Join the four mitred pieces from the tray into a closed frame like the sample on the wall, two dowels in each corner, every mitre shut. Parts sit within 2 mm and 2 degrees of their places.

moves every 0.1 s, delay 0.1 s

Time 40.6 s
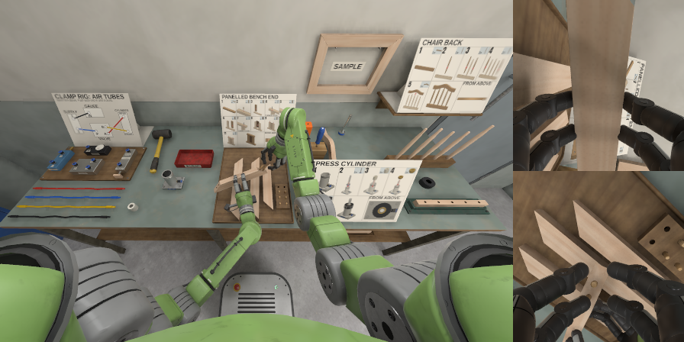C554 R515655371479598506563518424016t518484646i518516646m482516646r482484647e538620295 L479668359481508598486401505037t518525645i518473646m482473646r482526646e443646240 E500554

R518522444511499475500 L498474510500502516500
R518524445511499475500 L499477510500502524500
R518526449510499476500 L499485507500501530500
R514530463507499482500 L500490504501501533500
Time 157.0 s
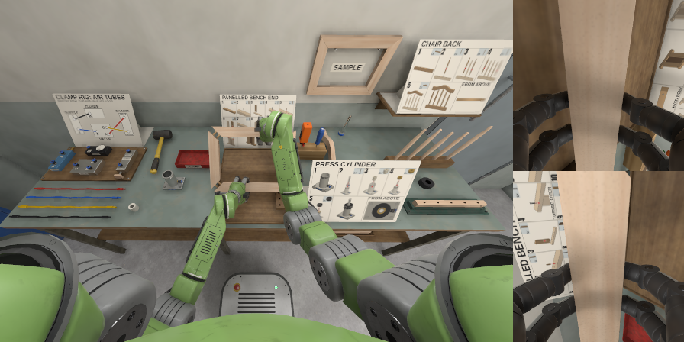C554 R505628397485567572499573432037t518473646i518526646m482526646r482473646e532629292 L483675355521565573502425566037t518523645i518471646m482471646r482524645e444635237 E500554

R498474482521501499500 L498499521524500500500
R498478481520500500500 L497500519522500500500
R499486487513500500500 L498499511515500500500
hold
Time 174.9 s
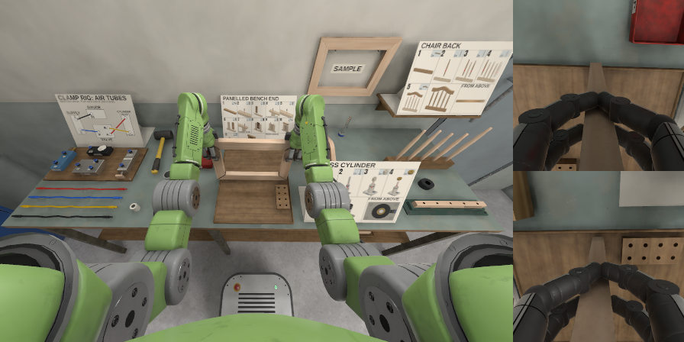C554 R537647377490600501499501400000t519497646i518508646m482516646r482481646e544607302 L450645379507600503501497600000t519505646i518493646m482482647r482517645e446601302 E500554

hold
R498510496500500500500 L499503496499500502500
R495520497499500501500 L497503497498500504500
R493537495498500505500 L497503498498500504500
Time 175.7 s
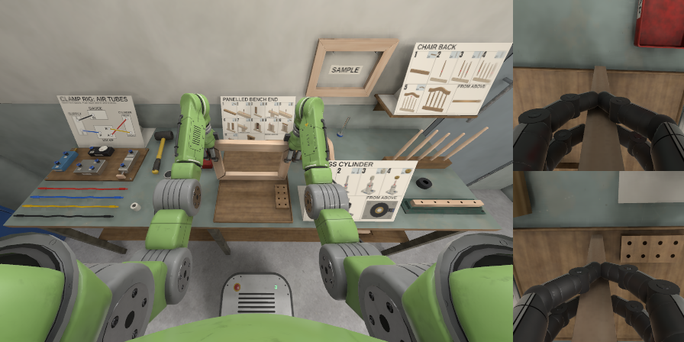C553 R535647379489599503499503400000t519497646i518508646m482516646r482481646e544609305 L449645380504600502501498600000t518505646i518493646m482484646r482519646e446600305 E500554

hold
hold
L500503495
R501502497498500499500 L502511495500499499500
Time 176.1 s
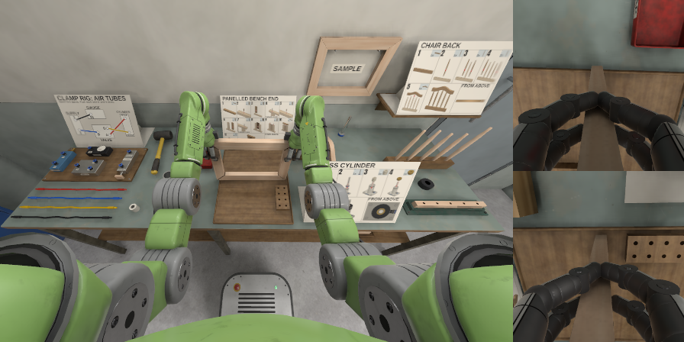C553 R535648378488599503499503400000t519497646i518508646m482517646r482482646e544608303 L449645378503600501502499600000t518505646i518493646m482483646r482518646e446599303 E500554

R503502497497499497500 L504521494499498498500
R502502498497499498500 L507539492498498495500
L509555491498499492500
R500502502500500500500 L500502502500500500500 B500500500
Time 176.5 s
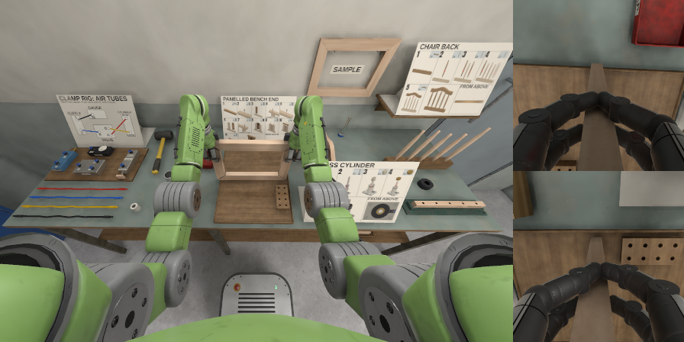C553 R536648378491600501500501400000t519497646i518508646m482514646r482479646e544608305 L450647379507600504499496600000t519505646i518494645m482482646r482517645e447602303 E500554

L500500504499500502500r500489497
R501502507
L501503502
hold
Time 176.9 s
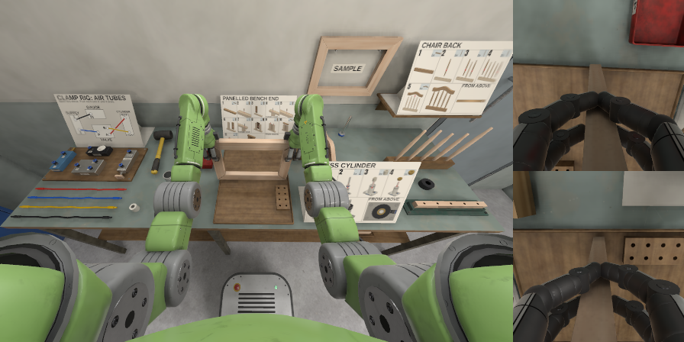C554 R536648377491600500500500400000t519497646i518508646m482516646r482481646e544607302 L450646378506600503500497600000t518505646i518493645m482482646r482517646e447602301 E500554

hold
R499507497 L499502497499500500500
R497516497499501500500 L497502497497501502500
R495531494499501503500 L497502497497501502500
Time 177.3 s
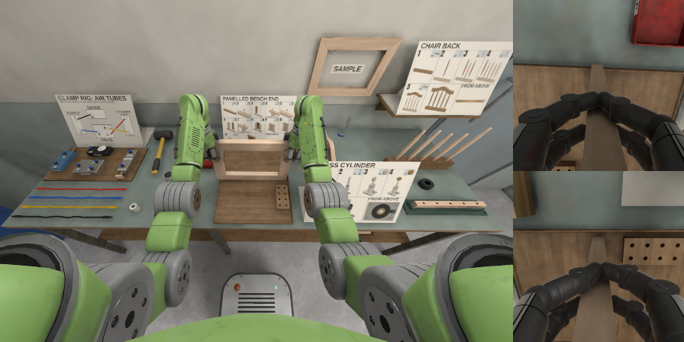C553 R536648378491600502500502400000t519497646i518508646m482516646r482481646e544608303 L450646378505600503500497600000t518505646i518494645m482484646r482519646e446602302 E500554

R493549491498501506500 L497502498498500501500
R499501501500500500500 L499501501500500500500 B500500500
R499502505500500500500 B500500500
R499502505500500501500
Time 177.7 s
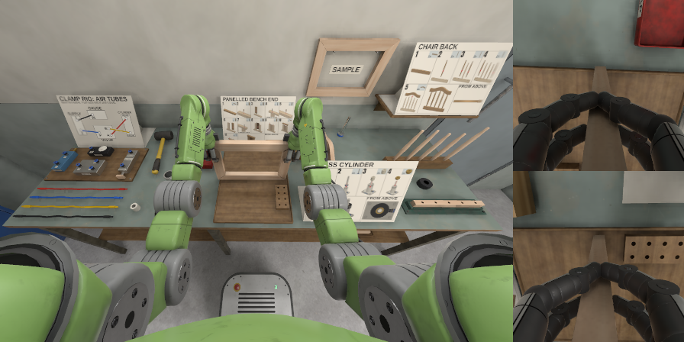C553 R535649379489599503499503400000t519497646i518508646m482517646r482482646e544610305 L450647379504600502501498600000t518505646i518494645m482485646r482520646e446602304 E500554

L499501503
hold
hold
R500503497499500499500 L501507497500500499500
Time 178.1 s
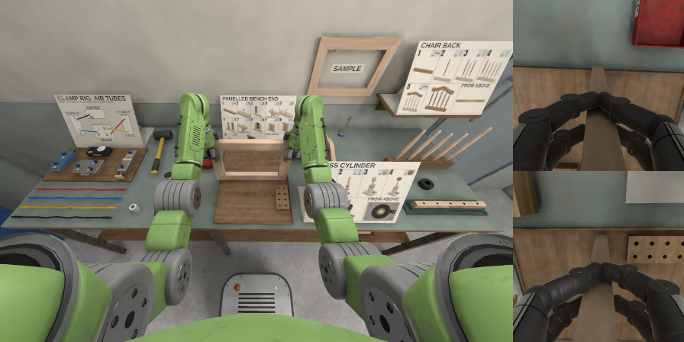C553 R535648378489599503499503400000t519497646i518508646m482518647r482483646e544609303 L449646378504600501501499600000t518505646i518494645m482484646r482519646e446601302 E500554

R502503497497500497500 L503516497498499498500
L505532495498499496500
R501503499499500499500 L507550493498500493500
L507557491497500493500
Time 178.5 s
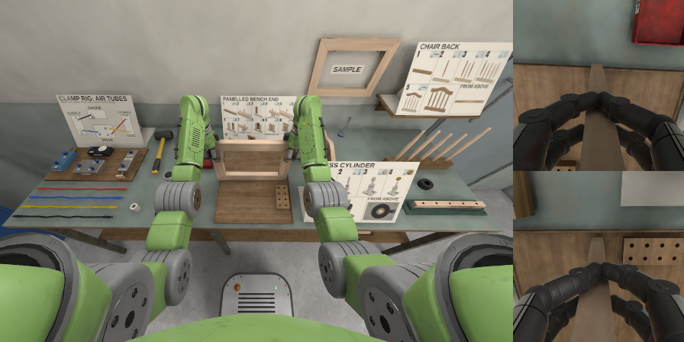C553 R536649379491600501500501400000t519497646i518508646m482515646r482480646e543608306 L450648380507600504500496600000t519505646i518493645m482483646r482518646e446603304 E500554

R500502505 L500503506500500500500 B500500500
hold
hold
R500501499500500500500
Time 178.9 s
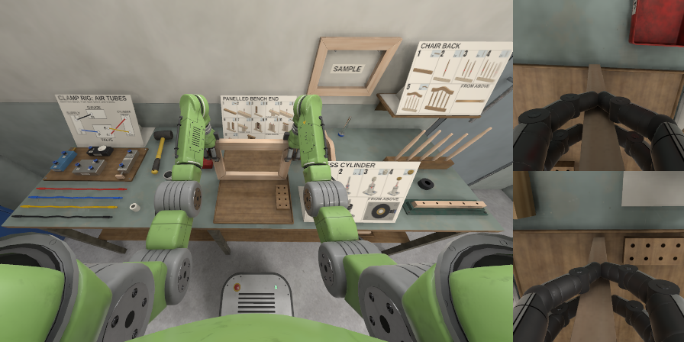C553 R536648378492600501500501400000t519497646i518508646m482516646r482481646e543607303 L450647379506600503500497600000t519505646i518493646m482481647r482516646e447602302 E500554

hold
R499506497 L500504496500500500500
R497514496500501501500 L498504496498500501500
R494528494499501504500 L497504496497500502500
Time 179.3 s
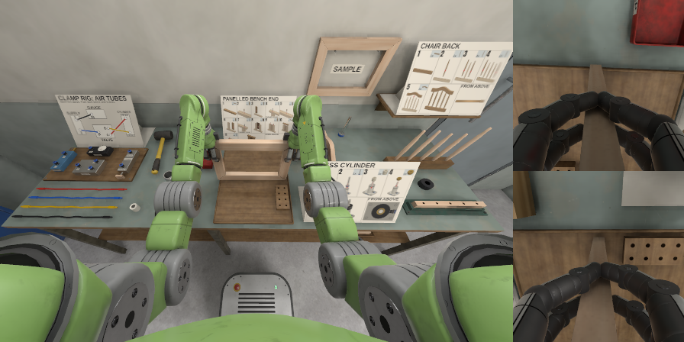C553 R535648378491600501500501400000t519497646i518508646m482516646r482481646e543608304 L450647379505600503500497600000t519505646i518493646m482482647r482517646e446602303 E500554

R493547492498500506500 L497504498
R492557491497500507500
R499502505500500500500 L499502504500500500500 B500500500
R499502505500500501500
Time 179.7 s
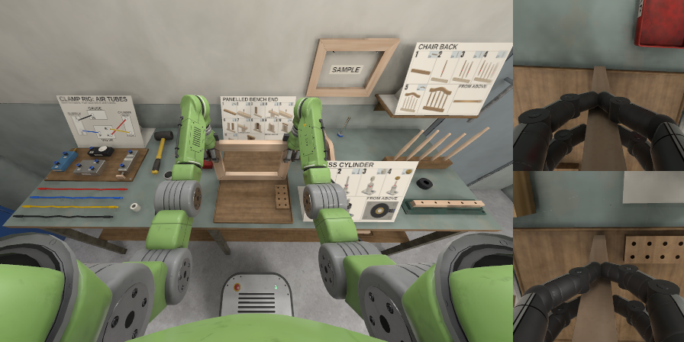C553 R535649379490599503499503400000t519497646i518508646m482517646r482482646e543609305 L449647379504600502500498600000t518505646i518493646m482485646r482520646e446602305 E500554

hold
hold
hold
R500504496499500499500 L501510497499500499500
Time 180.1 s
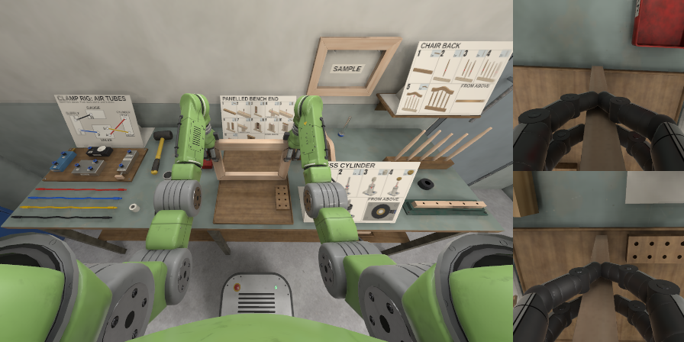C553 R535648379490599503499503400000t519497646i518508646m482518647r482483646e543608303 L450647378504600501500499600000t518505646i518493646m482483646r482518646e446601302 E500554

R502504496498500498500 L504521496499499497500
R502504498498500498500 L506538493498499495500
L507555491497500493500
R500502503500500500500 L500502503500500500500 B500500500
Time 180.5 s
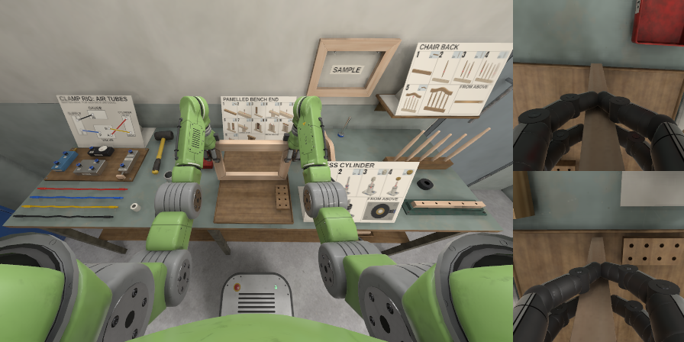C553 R536649379492600501500501400000t519497646i518508646m482515646r482480646e543608306 L451648380507600504500496600000t519504646i518493645m482482646r482517646e446604304 E500554

L499501505
L500503510
hold
hold
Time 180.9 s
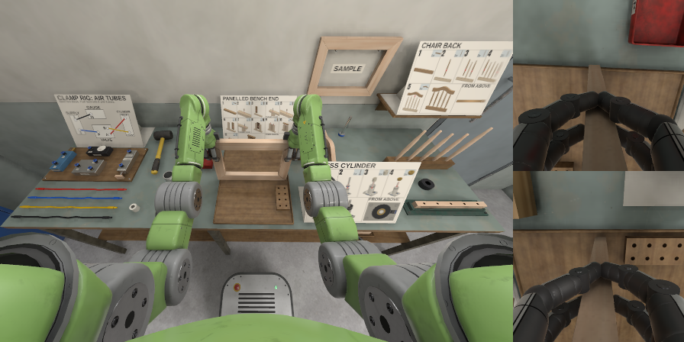C554 R536648378492600501500501400000t519497646i518508646m482517646r482482646e543607303 L450647379506600503500497600000t518505646i518493645m482482646r482517646e447603301 E500554

R498511493500501501500 L498503494499500500500
R496522492500501502500 L497503494497501501500
R494539492499501505500 L497503497
R492556491498501507500 L497503500498500500500
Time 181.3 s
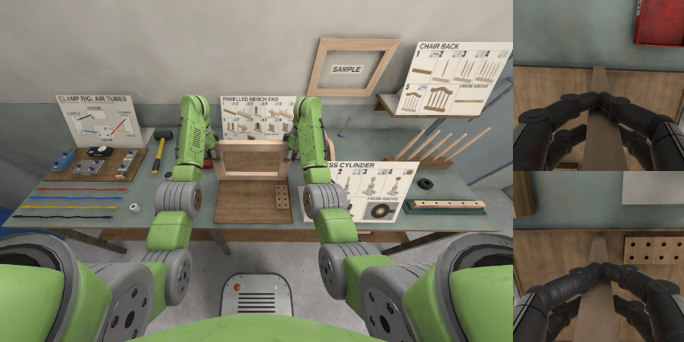C553 R535649378490599503499503400000t519497646i518508646m482517646r482482645e543609304 L450647378504600502501498600000t518505646i518494645m482485646r482520646e446603303 E500554

R499502503499500500500 L499502503500500500500 B500500500
R500500505499500499500 Lr500484495
hold
hold
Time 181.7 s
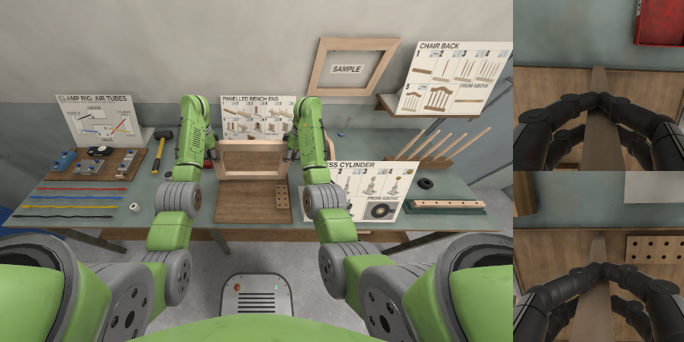C554 R535649378489599504499504400000t519497646i518508646m482517646r482482646e543610302 L450647378505600502501498600000t518505646i518494645m482483646r482518646e446602301 E500554

hold
R501502495499499499500 L502511494499499499500
R503502497497498497500 L504521494499498498500
R502503499497499498500 L506539493498499495500
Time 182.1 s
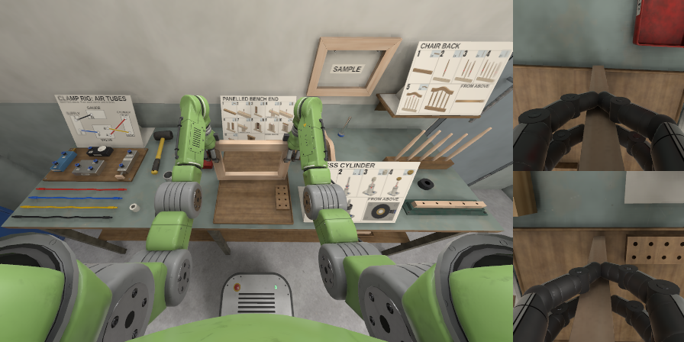C553 R535649378490600503500503400000t519497646i518508646m482515646r482480646e543610303 L450647378505600502500498600000t518505646i518494645m482484646r482518646e447603303 E500554

R502503501 L507555491497500493500
L507558491496500494500
R500503506 L500502505499500501500 B500500500
hold
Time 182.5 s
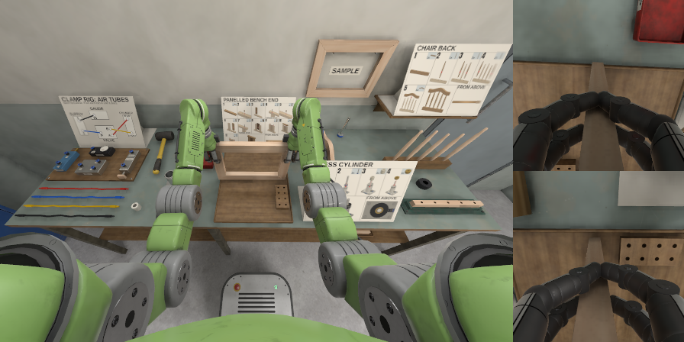C553 R535649380491600502500502400000t519497646i518508646m482514646r482479646e543609308 L451649380508600505499495600000t519505646i518494645m482483646r482518646e446606306 E500554

L500504511
hold
hold
R501501494501501499500t500507497i500489495m500488496r500510497 L499502493499500500500t500494497i500510496m500513496r500490497
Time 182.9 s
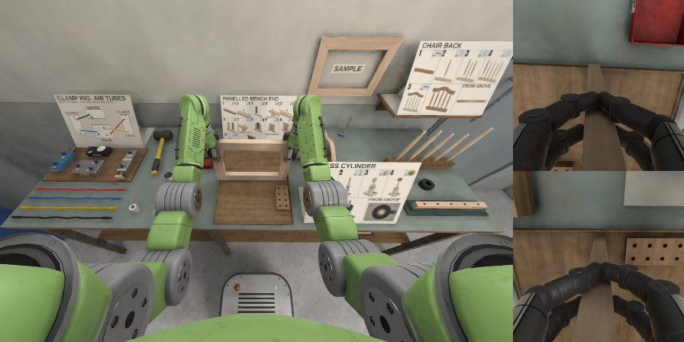C554 R535649378491600500501500400000t519497646i518508646m482516646r482481646e543608303 L451647379506600503500497600000t519505646i518494645m482482646r482517646e447604301 E500554

R502500496500501498500t500492500i500503499m500500499r500500499 L497501495496500501500t500503499i500500498m500506498r500495498
Rt500475501i500523501m500517501r500486501 L497501497t500514501i500488501m500496500r500503500
Rt500464501i500533501m500525501r500480501 Lt500519501i500482501m500492500r500506500
R500499498500501500500t500472500m500523501r500481501 L498500498499500500500m500491501
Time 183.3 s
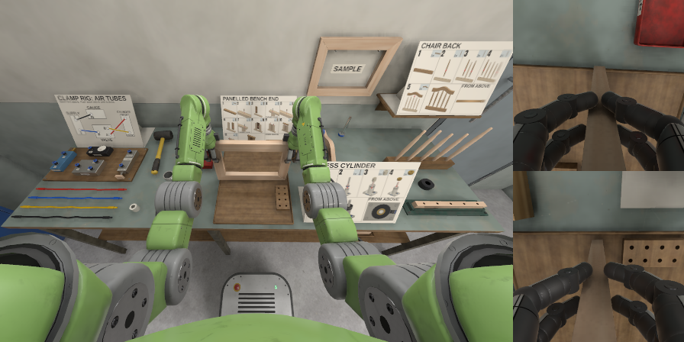C554 R536649377493600500500500400023t519481647i518519647m482524646r482474646e543608302 L450647377505600501500499600009t519514646i518488645m482482646r482521646e447603302 E500554

Rm500513500r500489500 Lr500504500
R500498498 Li500496500m500498500
R500496499m500501500 L499498499r500501500
R500487500 L501494499500500497500r500499500
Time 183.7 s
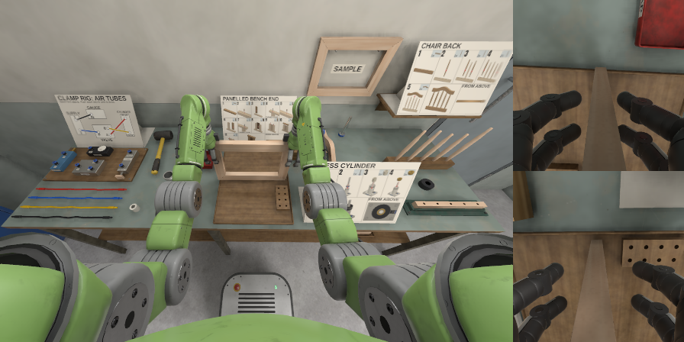C553 R536649377493600500499500400065t519460647i518540647m482541647r482459647e543608302 L450647377504600500500500600033t519525647i518476646m482475647r482526647e447602302 E500554

R499480500 L503490499500500495500r500499500
R499483499 L502491499
L500494498
hold
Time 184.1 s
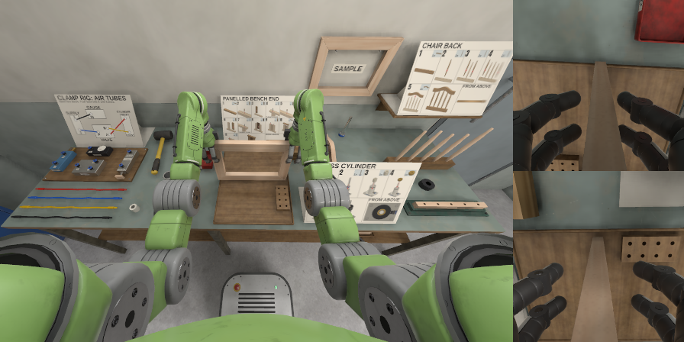C554 R536643377493600501499500400065t519459647i518541647m482541647r482459647e543604302 L451645377508600500500500600034t519525647i518475646m482475646r482525646e446601302 E500554

hold
hold
hold
L501500499
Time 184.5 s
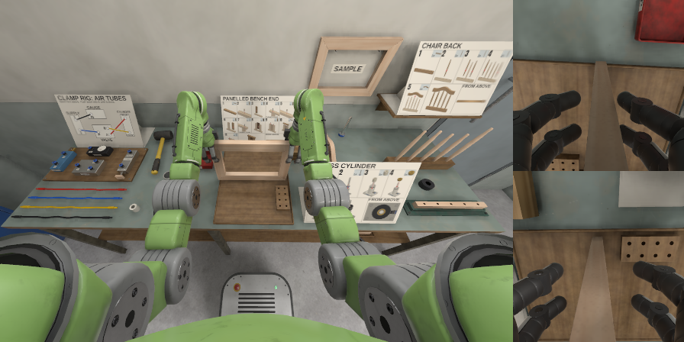C554 R536643377493600500499500400065t519459647i518541647m482541647r482459647e543604303 L451645377508600500500500600034t519525647i518475646m482475646r482525646e446601302 E500554

R501500498
L501499499
hold
hold
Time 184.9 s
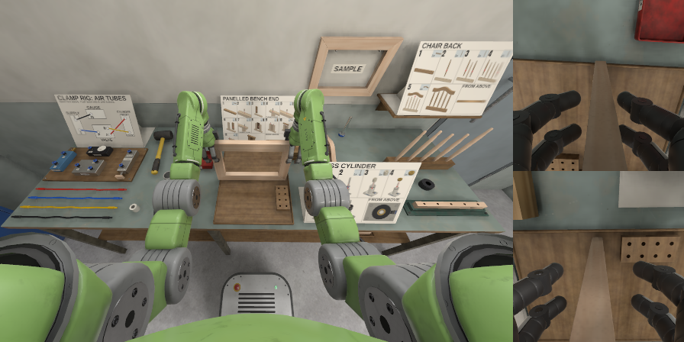C554 R536643377493600500499500400065t519459647i518541647m482541647r482459647e543605302 L451645377508600500500500600034t519525647i518475646m482475646r482525646e446601302 E500554

hold
R500498499t500506500i500494500m500495500r500506500 L500498499t500506500i500494500m500494500r500506500
R500497500t500511500i500489500m500489500r500511500 L500497499501500501500t500511500i500489500m500489500r500511500
R500498500500499499500t500511500i500488500m500488500r500512500 Lt500515500i500485500m500485500r500515500
Rt500503499i500495499m500495499r500505499
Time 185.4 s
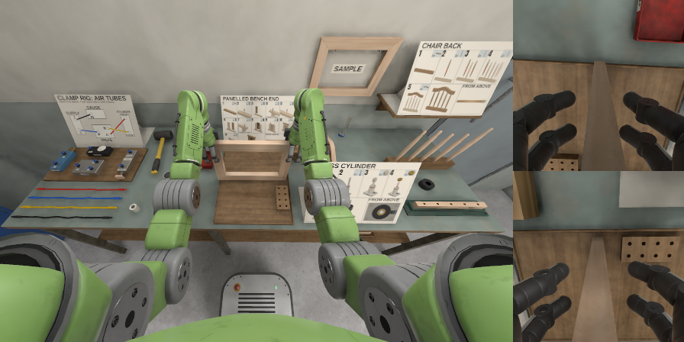C554 R536643377493600500500500400047t519469647i518532647m482532647r482468647e543604303 L451644377508600501500499600054t519536647i518466646m482466646r482534647e446601302 E500554

R500499498500500500500t500507499i500490498m500490498r500510498
Rt500501500i500499500m500498500r500501500
Rt500504499i500495499m500494499r500505499
Rt500499501i500502501m500502501r500499501 L502498500502501500500
